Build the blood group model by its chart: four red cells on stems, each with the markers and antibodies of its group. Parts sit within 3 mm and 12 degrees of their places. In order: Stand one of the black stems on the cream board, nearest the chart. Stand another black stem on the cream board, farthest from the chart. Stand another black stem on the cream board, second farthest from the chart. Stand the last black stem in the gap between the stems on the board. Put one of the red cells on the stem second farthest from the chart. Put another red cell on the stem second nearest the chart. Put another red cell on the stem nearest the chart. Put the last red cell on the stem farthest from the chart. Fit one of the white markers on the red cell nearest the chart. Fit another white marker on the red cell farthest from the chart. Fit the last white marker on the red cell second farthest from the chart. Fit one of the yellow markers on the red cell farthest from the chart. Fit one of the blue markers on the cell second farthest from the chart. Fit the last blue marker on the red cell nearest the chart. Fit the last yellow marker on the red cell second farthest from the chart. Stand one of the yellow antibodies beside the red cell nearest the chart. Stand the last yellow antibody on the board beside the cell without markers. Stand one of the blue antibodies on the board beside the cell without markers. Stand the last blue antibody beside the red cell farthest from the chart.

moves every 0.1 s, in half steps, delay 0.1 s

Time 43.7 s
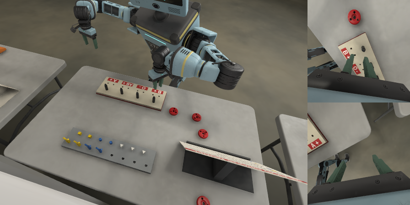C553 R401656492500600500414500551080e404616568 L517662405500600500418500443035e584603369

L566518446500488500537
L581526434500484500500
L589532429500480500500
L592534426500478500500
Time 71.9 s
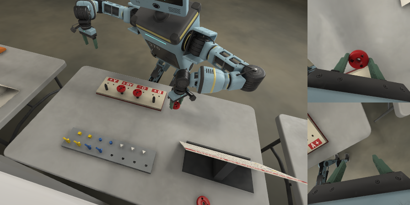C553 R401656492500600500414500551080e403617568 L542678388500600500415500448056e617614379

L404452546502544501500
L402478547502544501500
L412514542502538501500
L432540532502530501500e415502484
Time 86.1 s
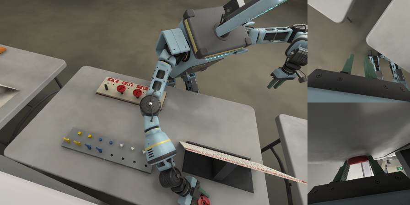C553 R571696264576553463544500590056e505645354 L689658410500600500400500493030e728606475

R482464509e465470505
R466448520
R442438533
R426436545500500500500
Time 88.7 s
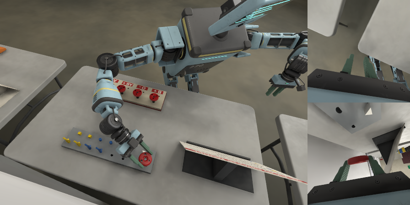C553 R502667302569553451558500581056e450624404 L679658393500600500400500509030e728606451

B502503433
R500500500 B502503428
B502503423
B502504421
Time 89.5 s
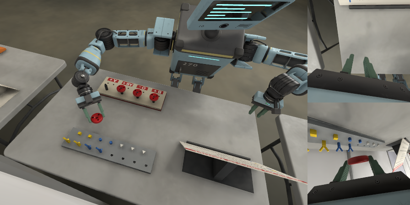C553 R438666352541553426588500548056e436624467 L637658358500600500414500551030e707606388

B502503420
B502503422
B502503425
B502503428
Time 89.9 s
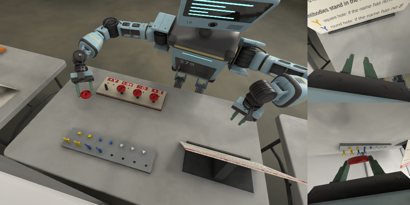C553 R412667395519553417597500523056e443624510 L605658346500600500431500573030e678606354

B502503434
B501503439
B501503444
B501502450
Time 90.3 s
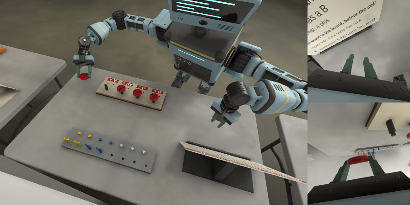C553 R402667430503553415600500503056e454624536 L581658344500600500447500585030e655606338

B501502457
B501502465
B501501473
B500501481
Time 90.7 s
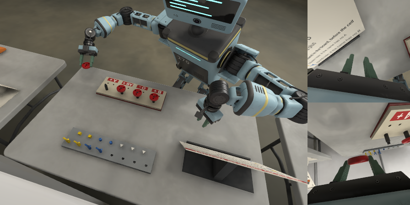C553 R399667451493553415600500492056e461624547 L567658345500600500457500590030e642606332

B500501489
hold
hold
hold
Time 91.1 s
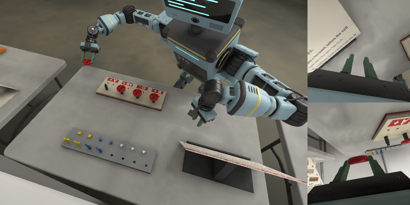C553 R398666457490553416599500488056e464624551 L563658345500600500460500592030e637606329

hold
R510496489
R523492476500504500500
R539488458500508500500
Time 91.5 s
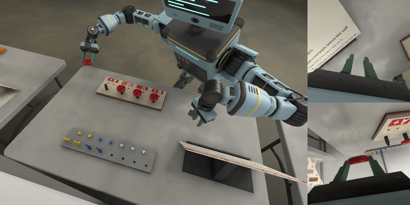C553 R400666455490553416599500488056e464623552 L563658345500600500460500592030e638606329

R551484443500512500500
R558484435500514500500
R558484435500516500500
R554488438500514500500
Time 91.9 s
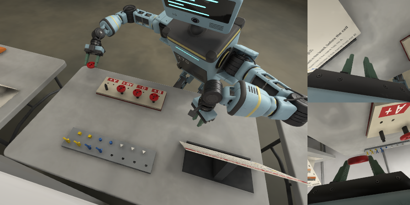C553 R411663443482553417598500478056e465623552 L563658345500600500460500592030e638606329

R551494441500512500500
R549504443500514500500
R546514446500514500500
R546524446497514501500
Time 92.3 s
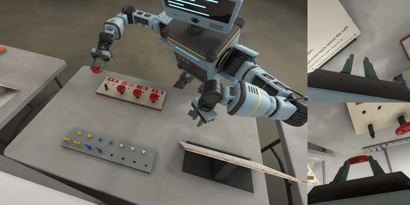C553 R421662432475553419596500471056e462624549 L563658345500600500460500592030e638606329

R542540451497514501500
R535552459498512499500e480526464
R518546477e488520473
R506534489500502500500e494514485
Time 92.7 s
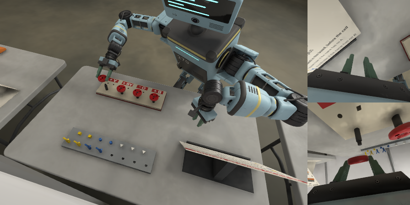C553 R431670421468552421593499462056e458629541 L563658345500600500460500592030e638606329

R500518500e498506493
hold
hold
R500500500
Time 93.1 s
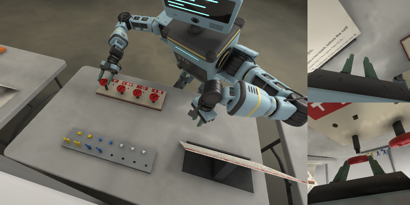C553 R432675420467553421592499461056e457631540 L563658345500600500460500592030e638606329

hold
R506504502
R509506503502498501500
R506508502
R502508501
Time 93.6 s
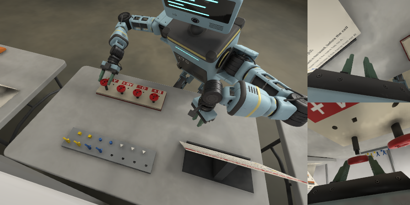C553 R433676421468553421593500462056e457631540 L563658345500600500460500592030e638606329

R500510500
R500512500
R500512500
R500512500
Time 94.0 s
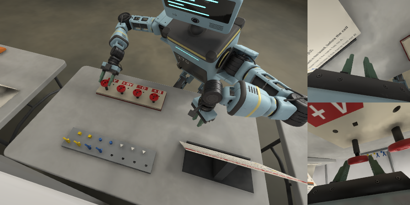C553 R433678421468553421593500462056e457632540 L563658345500600500460500592030e638606329

R500510500
R500510500
R500508500
hold
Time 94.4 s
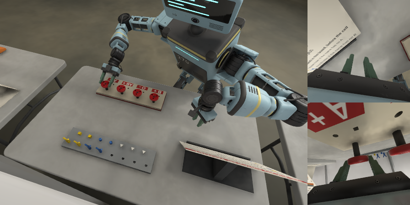C553 R433680420468553421593500462056e457633539 L563658345500600500460500592030e638606329

hold
R499502502500500500513
hold
hold
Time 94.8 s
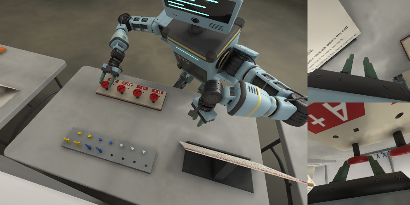C553 R433681421468553421593500462065e457633539 L563658345500600500460500592030e638606329

hold
R500494500 L496500499
R500480500 L484502497500496500500
R500468500503496499490 L468506494500490500500
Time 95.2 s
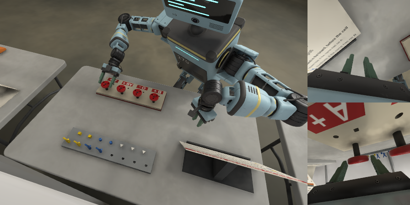C553 R433680421468553421593500462069e457633539 L562658345500600500460500592030e637606329

R505468504507486498500e499470504 L453510490500480500500
R509472505509476497500e499464508 L443510487500470500500
R510478508510470495500 L442512485499466502500
R511486510510468495500 L447514482499466502500
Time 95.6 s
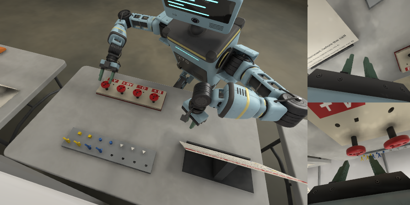C553 R434673422481558421597500477059e457626541 L550660342500600500442500581030e625605327

R513488511511468497500 L449514481499466502500
R513488513513464498500 L444518477500462500500e448494499
R515484518515456499500 L434524470500454500500
R518482523515450499500 L425530464497450501500
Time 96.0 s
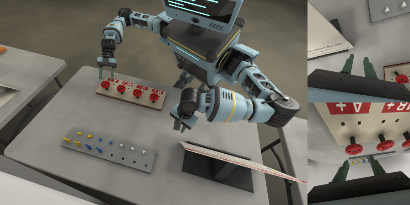C553 R436670425499565424600500499059e457624541 L540664338501600501423500564030e617605327

R519484525516448501500 L424534462497446501500
R518484527518446504500 L423534459499444502500
R518484529517446506500 L424534458499444502500
R515486530516448508500 L424536458499446504500e423514516
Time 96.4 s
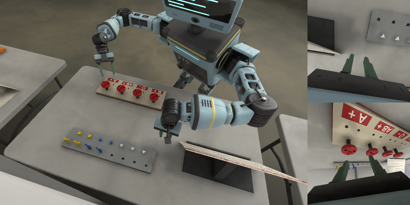C553 R440667430525574438593500537059e455623538 L523671329501600501404500528030e600607328

R513488532516448510500e487490470 L421538459497446503500
R513488532516448510500e488486473 L425536460497446501500
R510488533513448511500 L430538462499452502500
R511490535513448513500 L444540466499464502500
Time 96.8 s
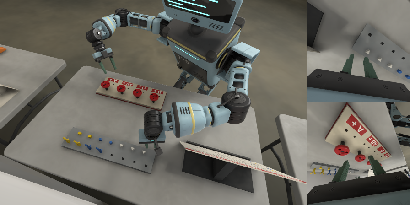C553 R443664437540582459571500570059e453621532 L506679321500600501401501488030e582611334

R510488533512448515500 L463532479497480503500
R508490534511448516500 L484524490
R508490534509448518500e495482484 L495512496
R508490534507450517500e498480493 L499504497500500500500
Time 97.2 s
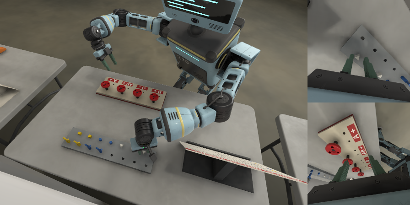C553 R445661445541589482539500592059e451620527 L499686317500600500403499475030e572618339

R506492534505448516500 L500500500
R506494534503448516500
R504492531501450517500
R504492531500448519500
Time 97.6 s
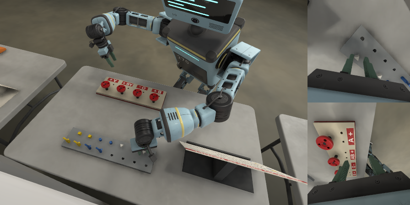C553 R446660452532595500500500600059e451617527 L499686316500600500403500474030e572618339

R504492531498448518500
R504494531496450518500
R504494531495450515500
R503492528493448515500
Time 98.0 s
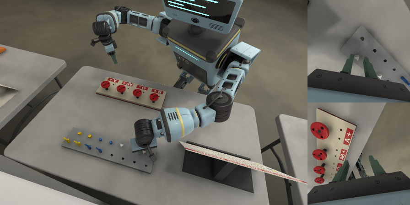C553 R447658459517598507462500593059e452616530 L499686316500600500403500475030e572618339

R504492527490448516500e514496534
R504494527491452514500e516496539
R504494525490456511500e520500541
R505494523491464508500e520502536
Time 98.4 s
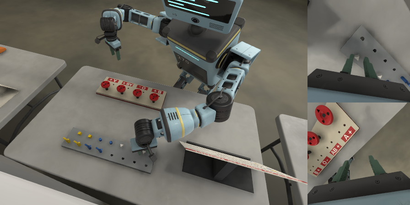C553 R448657465504600504431500572059e455616538 L499686317500600500403500475030e572618339

R506494521494476506500
R507496517497486503500
hold
hold
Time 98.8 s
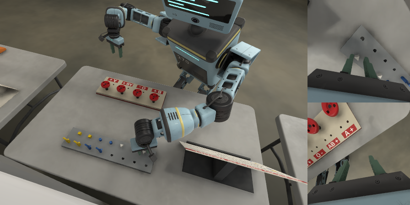C553 R449656469500600500420500559059e459616545 L499686317500600500403500475030e572618339

hold
hold
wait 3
L502510507
L504522514
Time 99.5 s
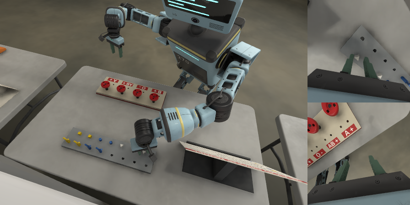C553 R449656469500600500420500560059e459616545 L499686317500600500403500475030e572618339

L504532512502500501500
L503532505
L499524502
L499512502500500500470
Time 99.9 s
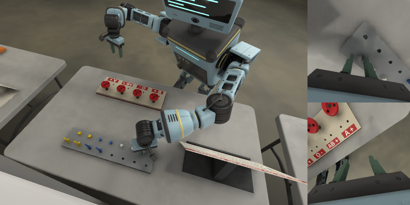C553 R449656469500600500420500560059e459616545 L500693319499600501403500474030e572621338

hold
hold
hold
L500496500
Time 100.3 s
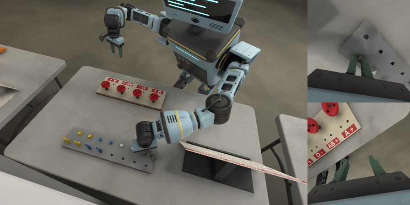C553 R449656469500600500420500560059e459616545 L500693319499600501403500474014e572622338

L500482500
L499464504
L503454522
L509452549
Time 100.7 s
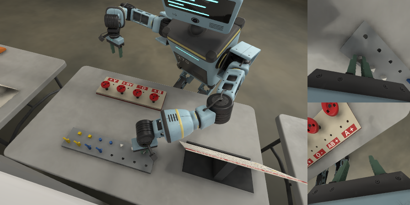C553 R449656469500600500420500560059e459616545 L500689319499600501403499474014e573619338

L513448576
L516444598
L518444609
L519446614501500498500
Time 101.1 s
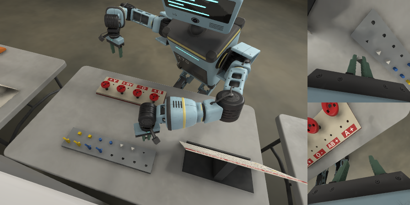C553 R449656469500600500420500560059e459616545 L502678335499600500403499475014e578611335

L518446616e501454509
L518448616e493452515
L519454618
L519462620
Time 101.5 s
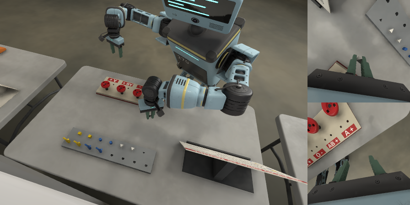C553 R449655469500600500420500560059e459616545 L507665362500600499403499475014e578599338

L518478622500500500500
L518498618
L516528602e458494530
L513550580501502498500
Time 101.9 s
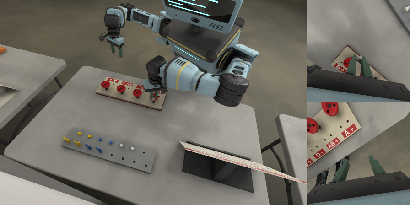C553 R449656469500600500420500560059e459616545 L512662388500600499403499475014e571595344

L508550545
L501536515
L501520503
L500506500
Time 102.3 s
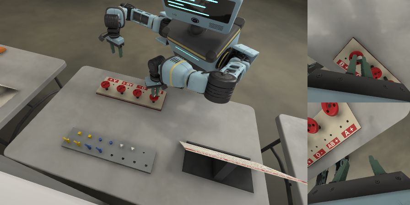C553 R449656469500600500420500560059e459616545 L513671396501600499403500476014e567599346

R500500500
hold
hold
L497504503
L494506504502500501500
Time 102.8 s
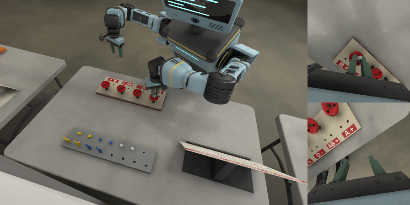C553 R449656469500600500420500560059e459616545 L513671396501600499403500476014e567599346

L494508506
L496510505502500501500
L499512502
L500510500
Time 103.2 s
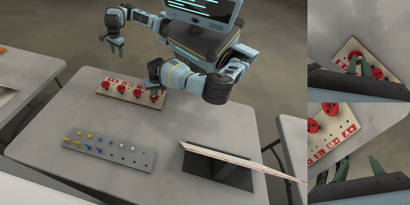C553 R449656469500600500420500560059e459616545 L512673398500600500403500476014e565600346

L501510498
L500512500
L500512500
L500512500
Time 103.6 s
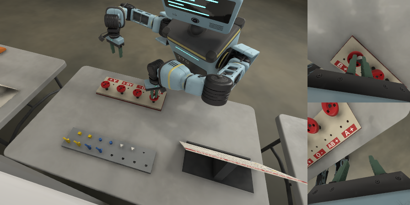C553 R449656469500600500420500560059e459616545 L512676398500600500403500476014e565602346

L500512500
L500508500
L500504500
hold
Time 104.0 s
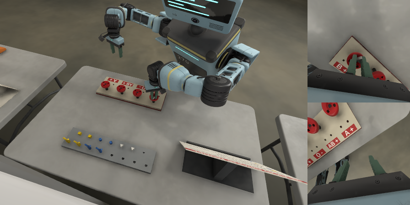C553 R449656469500600500420500560059e459616545 L512678398500600500403500476014e565603346

hold
L500500500500500500510
L500500500500500500509
hold
hold
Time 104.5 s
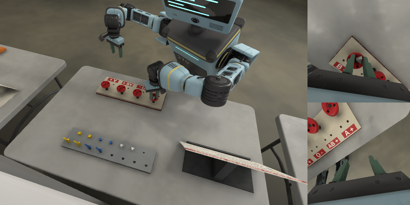C553 R449656469500600500420500560059e459616545 L512678398500600500403500475024e565603346

L500494500
L500478500
L498456499
L499438496
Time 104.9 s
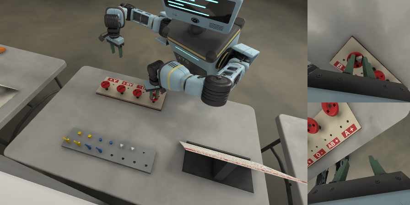C553 R449656469500600500420500560059e459616545 L512676398500600500403500476023e565602346

L499436496
L499450502e509470503
L500470506e502478507
hold
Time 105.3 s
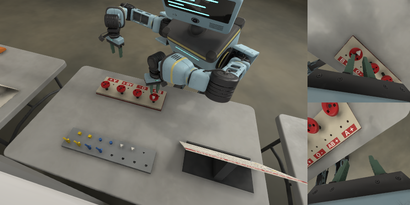C553 R449656469500600500420500560059e459616545 L512663397500600500403500476023e568596346

L500498500
hold
hold
B501499500
B502496500
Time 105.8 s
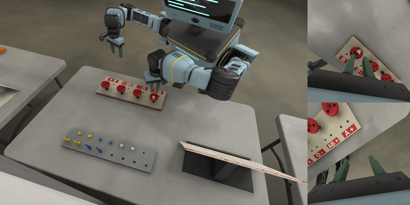C553 R449656469500600500420500560059e459616545 L512662398500600500403500476023e568594347

R498500499 B505492500
B508487500
B511483501
B513479501
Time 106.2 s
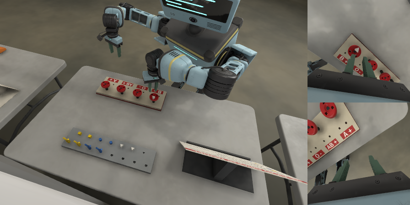C553 R444655470500600500420500560059e453616546 L507662399500600500403500476023e562595348

B515475500
B517472500
B519469501
B520467501
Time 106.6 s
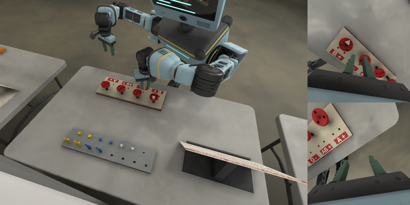C553 R431655473500600500420500559059e439616549 L495662402500600500403500475023e548595352

B521465501
B522464500
B523462500
B523462501
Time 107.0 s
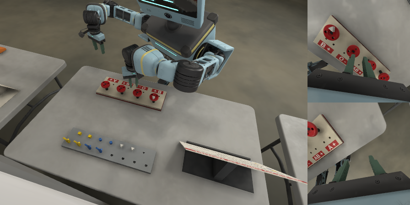C553 R416655477500600500419500559059e426616553 L480662406500600500403500475023e535595355

B523463501
B522464501
B521465501
B520468501
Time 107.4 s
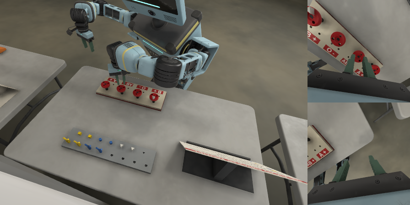C553 R397655482500600500419500559059e407616557 L461662411500600500403500475023e517594360

B518471500
B516473500
B514476500
B512480500
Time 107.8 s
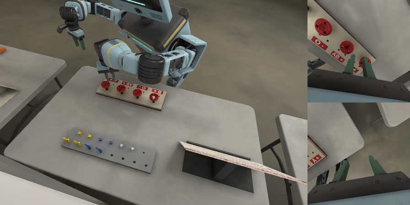C553 R382656485500600500419500559059e392616561 L446662415500600500403500475023e502594364

B510484500
B507489501
B504493501
hold
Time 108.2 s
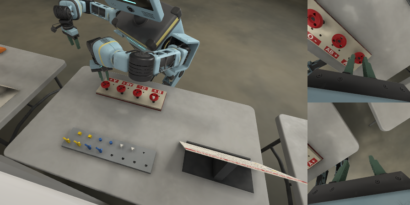C553 R374656488500600500419500559059e384616563 L438662417500600500403500475023e494594366

hold
hold
hold
hold
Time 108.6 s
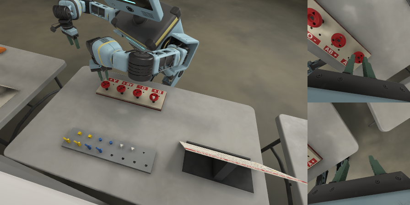C553 R374655488500600500419500559059e383616563 L438662417500600500403500475023e493595367

L504502487500500500507
L513506468
L523514438
L533520414
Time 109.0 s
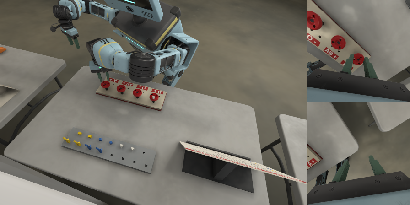C553 R374655488500600500419500559059e383616564 L439663412500600500403500475030e499596362

L539522395
L543524386e585518455
L546526382e587516462
L544526382
